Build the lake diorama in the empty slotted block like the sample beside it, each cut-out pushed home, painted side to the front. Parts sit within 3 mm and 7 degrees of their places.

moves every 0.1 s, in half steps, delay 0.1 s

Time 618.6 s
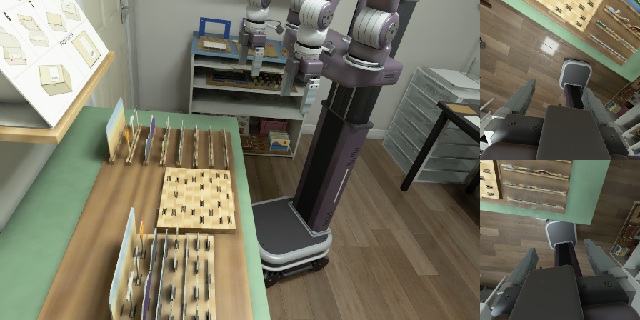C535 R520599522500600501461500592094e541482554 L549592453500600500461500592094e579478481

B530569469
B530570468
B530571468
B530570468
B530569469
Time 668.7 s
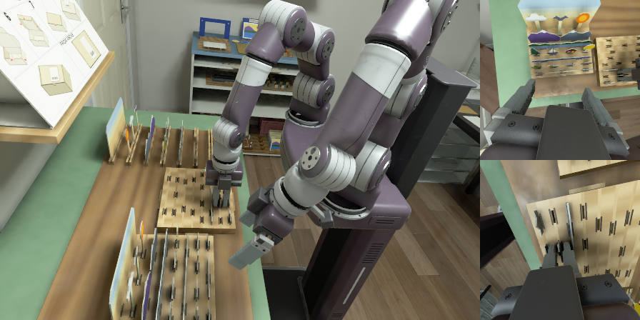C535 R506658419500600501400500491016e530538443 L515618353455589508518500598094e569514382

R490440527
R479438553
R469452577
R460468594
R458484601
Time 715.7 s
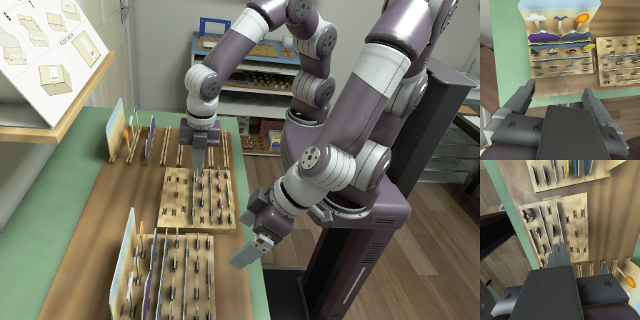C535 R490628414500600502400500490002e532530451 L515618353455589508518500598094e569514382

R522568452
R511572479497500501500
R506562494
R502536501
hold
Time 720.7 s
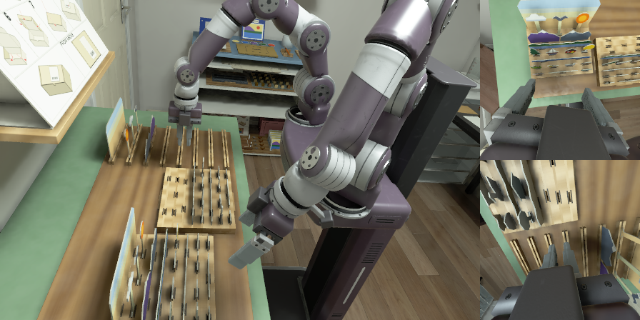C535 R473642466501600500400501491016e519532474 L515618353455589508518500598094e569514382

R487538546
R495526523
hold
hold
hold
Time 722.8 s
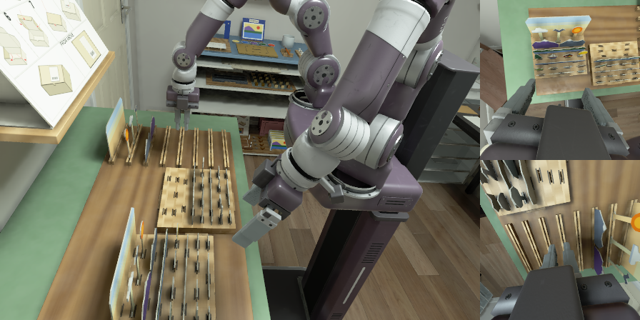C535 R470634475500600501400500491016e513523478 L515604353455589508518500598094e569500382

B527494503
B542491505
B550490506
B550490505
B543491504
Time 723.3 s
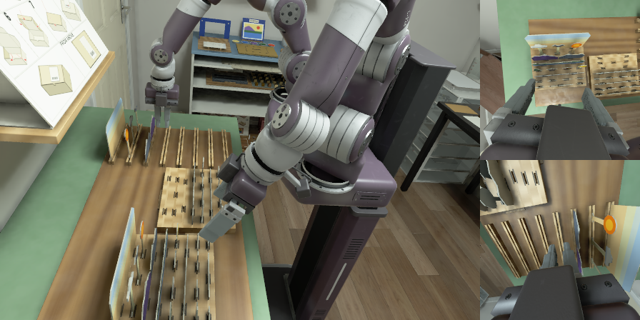C535 R451635475500600501401500489016e498523480 L497604354455589508517500599094e554500383

B529494503
hold
hold
hold
hold
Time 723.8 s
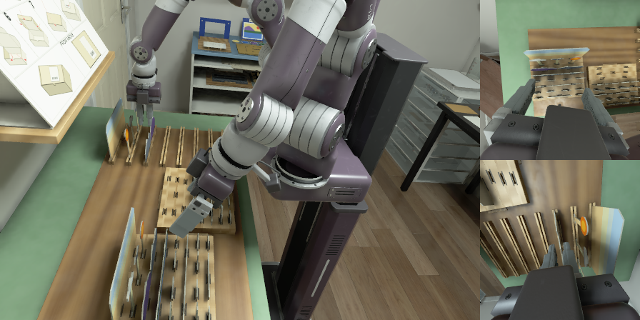C535 R442634476500600501401500488016e485522481 L489604355454589507516500599094e542499386

hold
L492502502500500500500
hold
hold
hold
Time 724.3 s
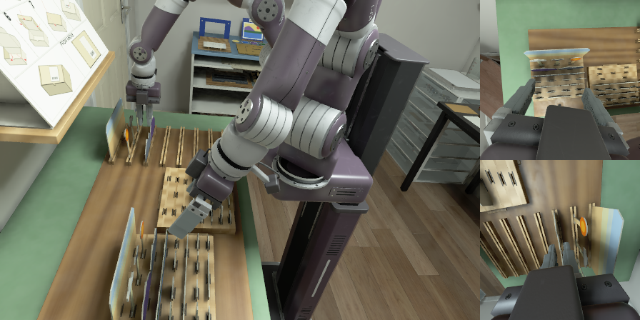C535 R441635476500600501401500489016e485523480 L488604355454589507516500599094e542500385

hold
R502502501500500500514
R503518499
R507538500500502500500
R507558500
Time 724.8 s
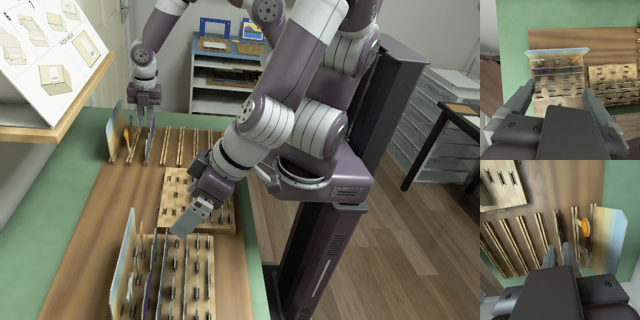C535 R442638476500600501401500489016e483525480 L488604355454589507516500599094e542500385

R504566501500504500500
R502562501
R503548502
R502526501
hold
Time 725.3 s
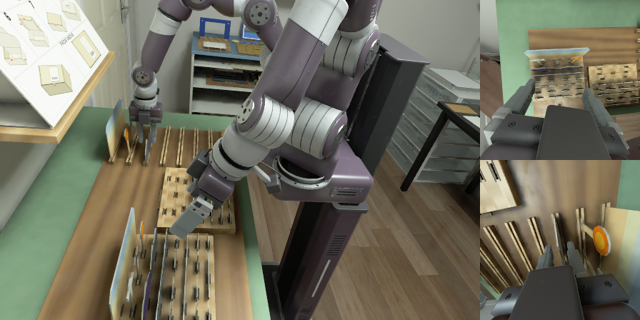C535 R442652476501600501400501491030e477534480 L488604355454589507516500599094e542500385

hold
hold
hold
R502498501
R502498501500500500470
hold
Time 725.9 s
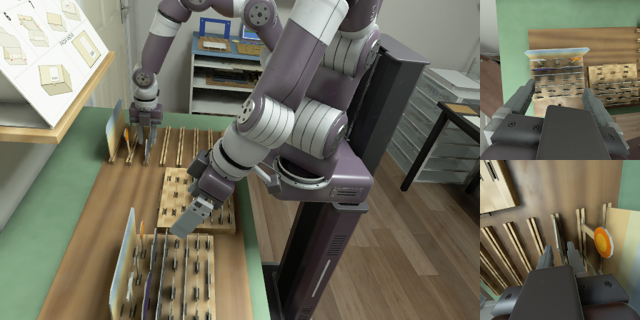C535 R442652476501600501400501491030e477534480 L488604355454589507516500599094e542500385

hold
hold
R502486501
R503466499
R515450488
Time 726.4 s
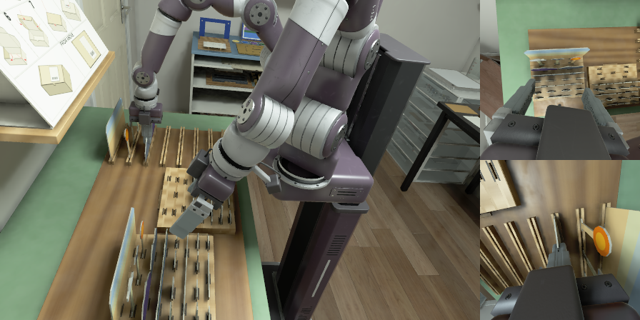C535 R442651476501600501400501491002e477534480 L488604355454589507516500599094e542500385

R535444468
R554450450
R565462437
R571476432
R575484429
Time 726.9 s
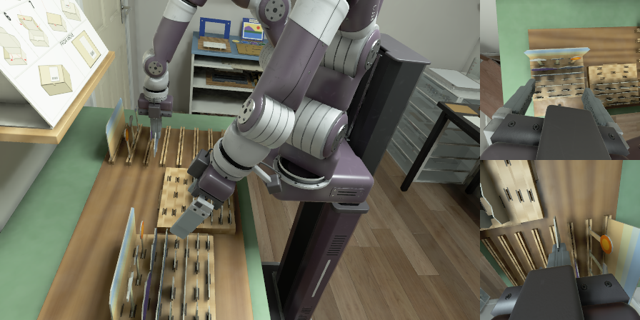C535 R454639465500600501400500491002e487523474 L488604355454589507516500599094e542500385

R576490428
R576496428
R575502429
R571508432
R557520446
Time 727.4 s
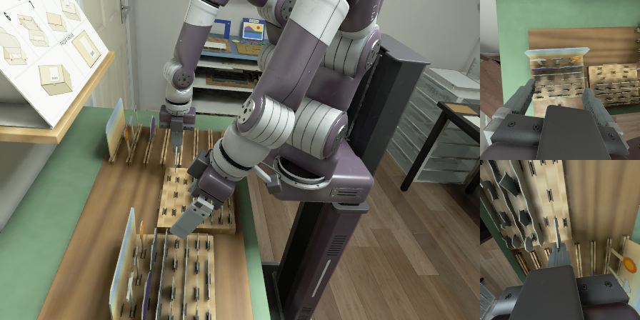C535 R472638446500600502400500491002e498518463 L489604355454589507516500599094e542500385

R535532468
R516530487
R507516497
hold
hold
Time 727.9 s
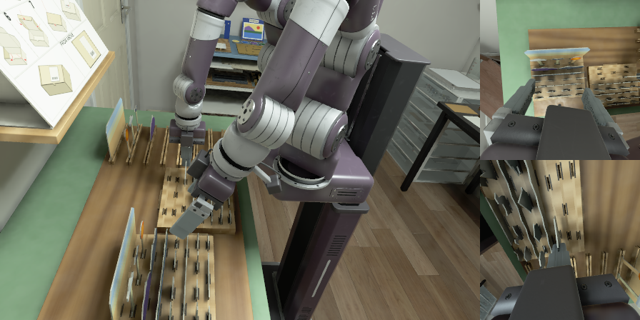C535 R479643440500600501400500491002e500521456 L488604355454589507516500599094e542500385

hold
R501508498
R501518498
R500520500
R500516500
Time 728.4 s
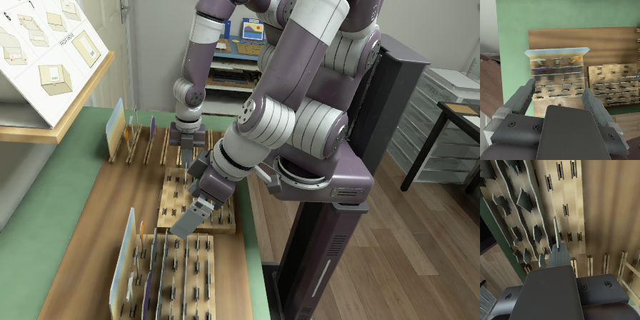C535 R479646440501600501400501491002e499523455 L489604355454589507516500599094e542500385

R502516501
R502520501
R502528501
R500528500
R502512501
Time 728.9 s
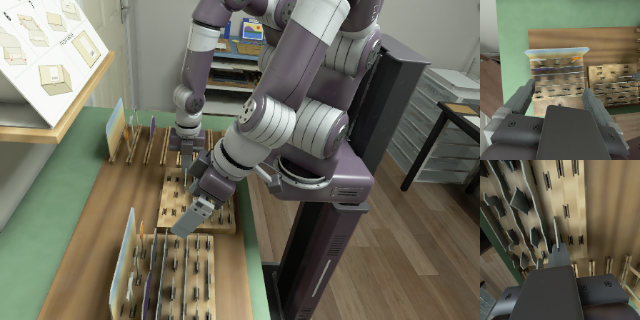C535 R479650440500600501400500491002e497526454 L489604355454589507516500599094e542500385

R502504501
hold
hold
hold
R502504501500500500515
hold
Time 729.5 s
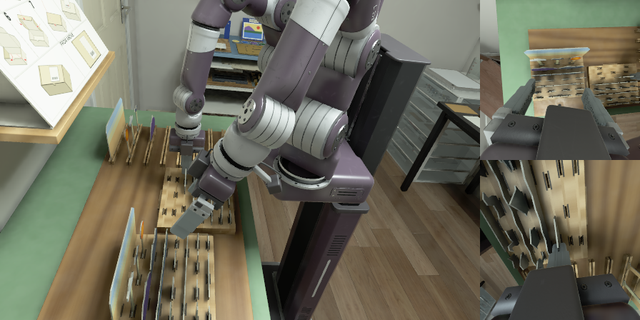C535 R479650440500600501400500491002e496527453 L489604355454589507516500599094e542500385

hold
hold
R502494501
R502474501
R499452504
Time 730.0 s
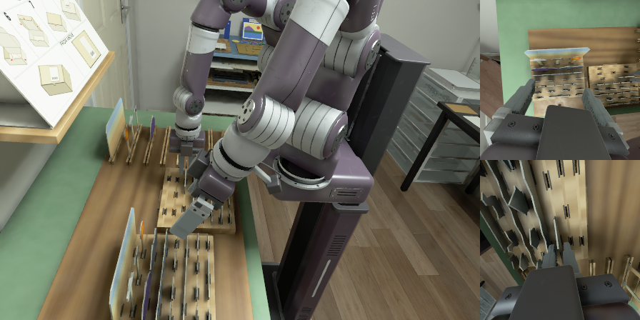C535 R479650440500600501400501491017e497526454 L488604355454589507516500599094e542500385

R489434521
R478428541
R465440565
R454460585
R448476595500500500500
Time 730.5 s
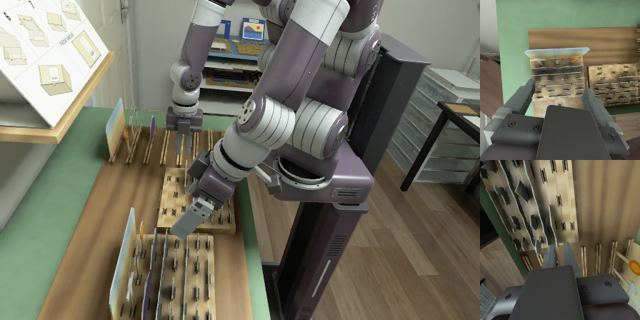C535 R475635447500600500400500491017e501516464 L489604355454589507516500599094e542500385

R445482595
R445488595
R445494598
R445500598
R445504598
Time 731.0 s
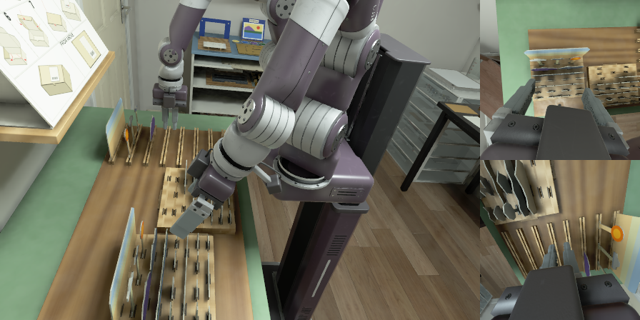C535 R460631471501600499400501491017e496515478 L488604355454589507516500599094e542500385

R445508598
R445514598
R448522595
R451534590
R460552572
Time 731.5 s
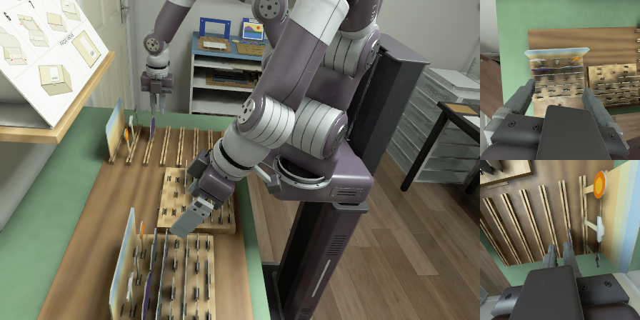C535 R446634495501600499400501491017e487521492 L488604355454589507516500599094e542500385

R472570551
R485572526
R496558509
R503534502
hold
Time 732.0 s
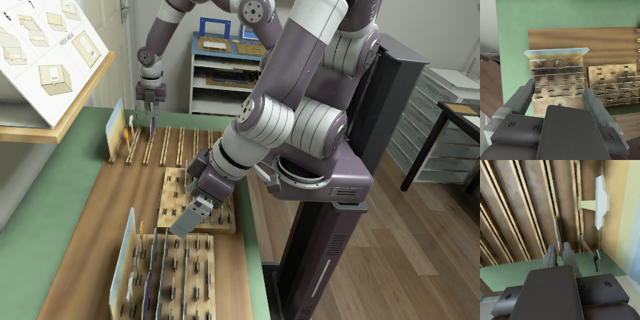C535 R440649506501600500400501491017e477534499 L488604355454589507516500599094e542500385

hold
hold
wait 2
R501498498
hold
hold
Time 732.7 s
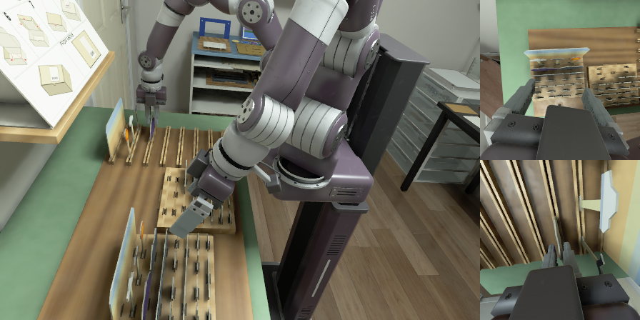C535 R440651506500600500400500491017e477535499 L488604355454589507516500599094e542500385

hold
R503500499500500500484
hold
hold
hold
R503484499
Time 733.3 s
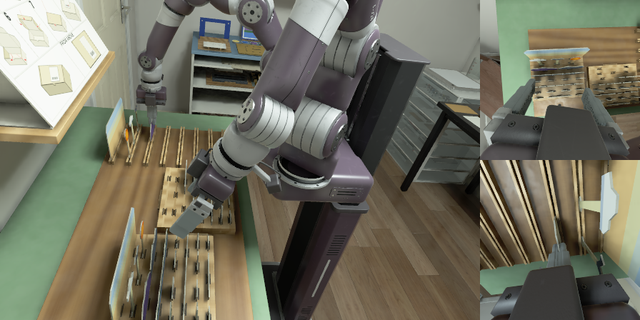C535 R440651506500600500400500491002e477535499 L488604355454589507516500599094e542500385

R503462499
R507438490
R515420469
R525418447
R533428428
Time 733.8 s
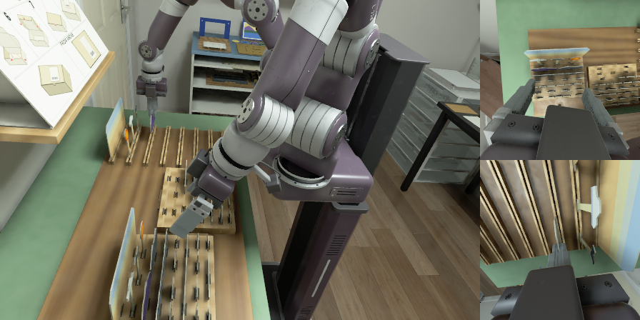C535 R441640504500600501400500491002e482527496 L488604355454589507516500599094e542500385

R539442415
R541452408
R544460404
R545466403
R546472401
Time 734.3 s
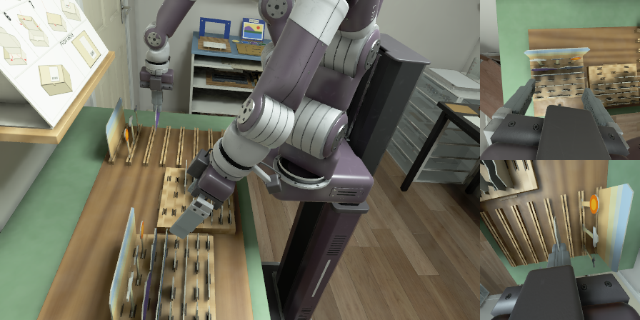C535 R450625482500600501400500491002e495514484 L488604355454589507516500599094e542500385

R547478399
R545482398
R545484398
R545488398
R545492398
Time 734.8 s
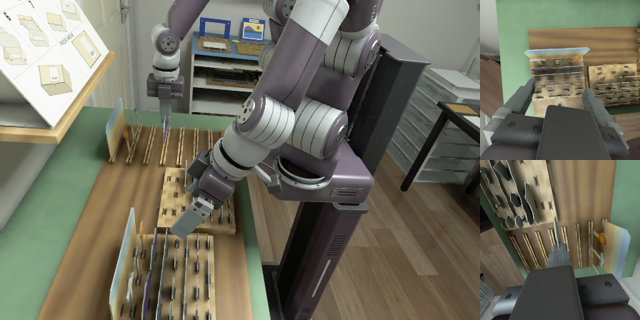C535 R461620457500600502400500491002e504510472 L488604355454589507516500599094e542500385

R545496398
R545498398
R545502398497500498500
R545510398
R543520401
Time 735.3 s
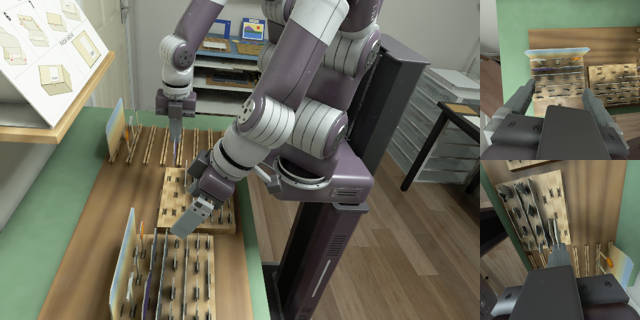C535 R473619430500600501400500491002e509510460 L489604355454589507516500599094e542500385

R541536408
R532558430498500499500
R517584463
R507588490
R502574501
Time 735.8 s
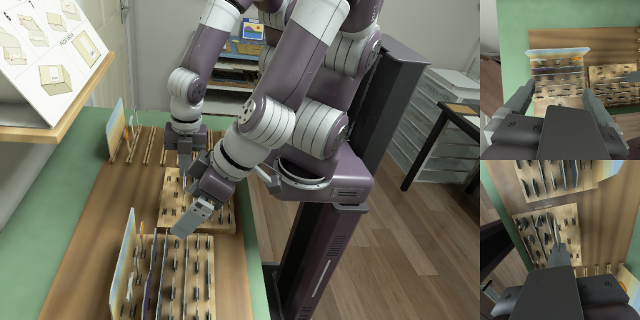C535 R481631411501600502400501491002e507520445 L489604355454589507516500599094e542500385

R501548503
R501522503
hold
hold
hold
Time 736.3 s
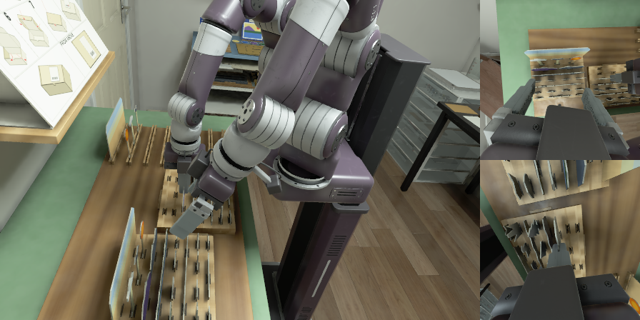C535 R481642411501600501400501491002e504527441 L489604355454589507516500599094e542500385

hold
hold
R502498504
R501498506
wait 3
R500508500
R501516498
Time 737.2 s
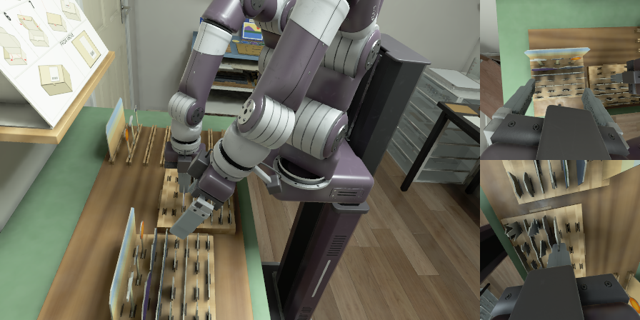C535 R481642411501600501400501491002e504526441 L488604355454589507516500599094e542500385

R503518499
R503516502499498502500
R501518503
R501520503
R501524503
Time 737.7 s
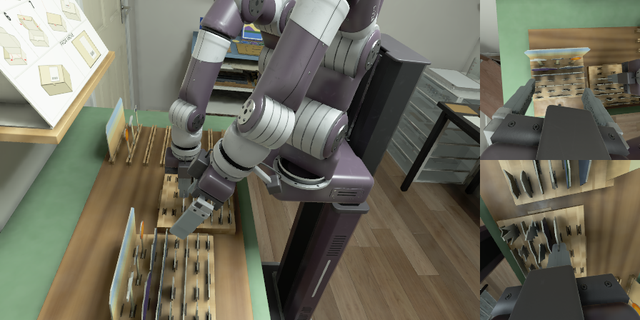C535 R482646411500600501401500490002e503529439 L489604355454589507516500599094e542500385

R501520503
R501508503
R501504503
hold
hold
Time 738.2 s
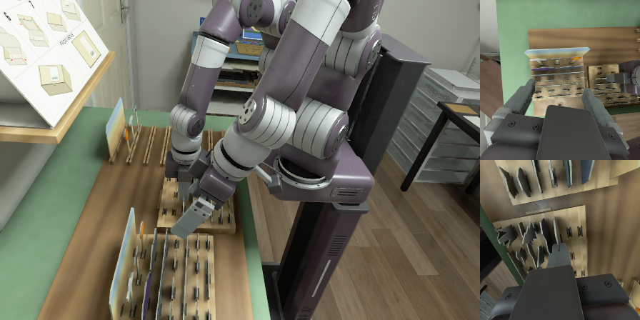C535 R482649411500600501401500490002e502531439 L489604355454589507516500599094e542500385

R501502503498500499516
hold
hold
hold
R502486501
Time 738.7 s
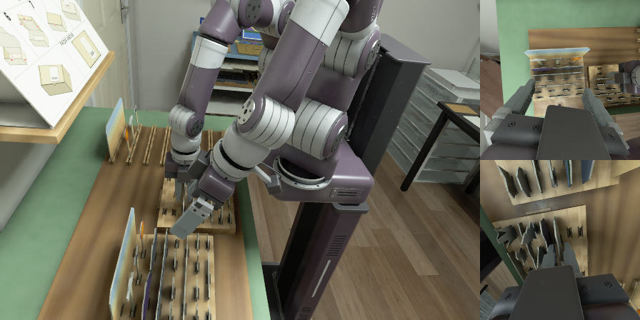C535 R482650411501600500401501490018e502532439 L488604355454589507516500599094e542500385

R502462501
R496438509
R487424527
R474426550
R461442575
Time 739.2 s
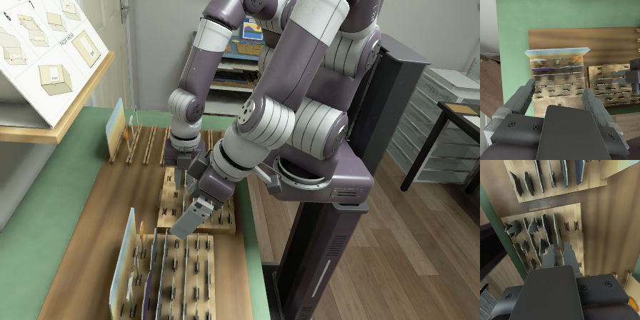C535 R480639413500600500401500490018e505524444 L489604355454589507516500599094e542500385

R451460590503502499500
R446472596
R447478599501500498500
R446484601502500497500
R446486601
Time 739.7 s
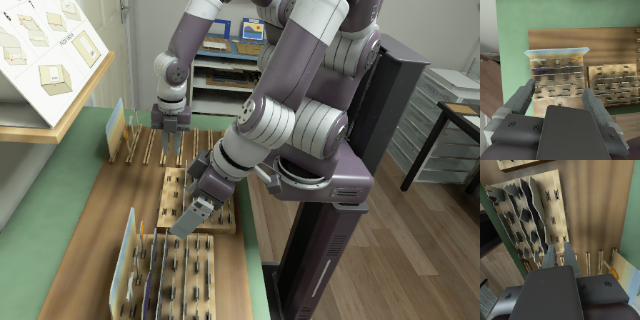C535 R468628434501600499400501490018e502515460 L488604355454589507516500599094e542500385

R446490601
R446492601
R447494599503500499500
R446496601
R444500600
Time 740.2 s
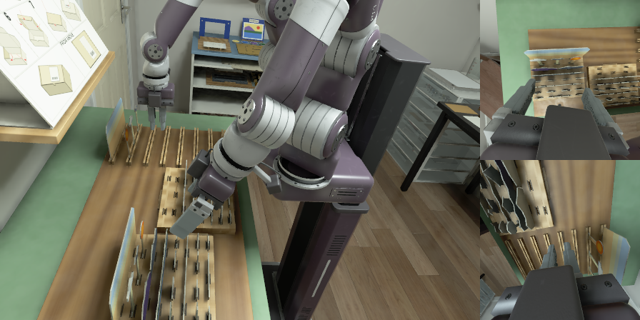C535 R454625459503600500401503490018e495515473 L488604355454589507516500599094e542500385

R444502600503500499500
R444504600
R446508601501500498500
R446510601
R445516598
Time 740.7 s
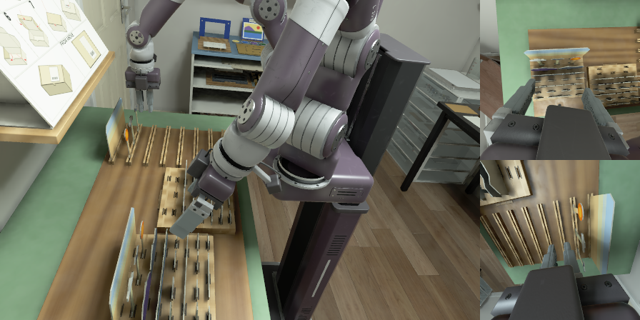C535 R439626484505600500401505490018e486520485 L488604355454589507516500599094e542500385

R445522598503500499500
R453538586
R462556569
R478568545
R490564522
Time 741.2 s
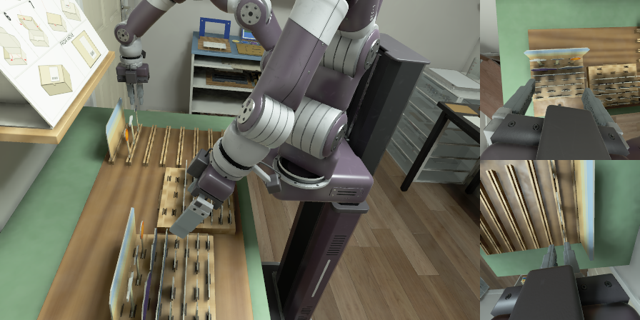C535 R426636508507600500401507490018e474536499 L488604355454589507516500599094e542500385

R498546506
R503522499
hold
hold
hold
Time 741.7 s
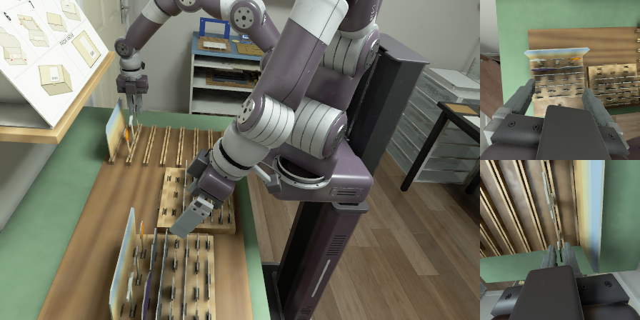C535 R425644509506600501401506490018e472540499 L488604355454589507516500599094e542500385

hold
hold
R501498498
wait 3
R503498499500500500482
hold
hold
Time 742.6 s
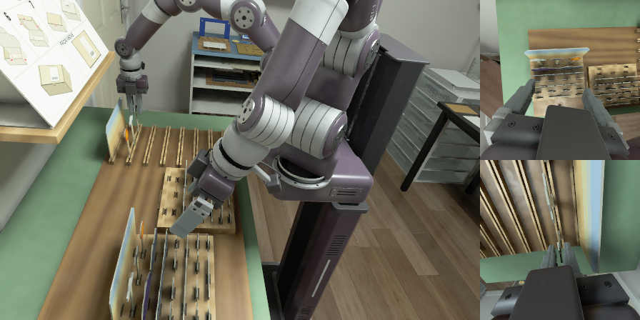C535 R425644509506600501401506490004e472540499 L488604355454589507516500599094e542500385

hold
R502486501
R502464501
R515450488
R541448467
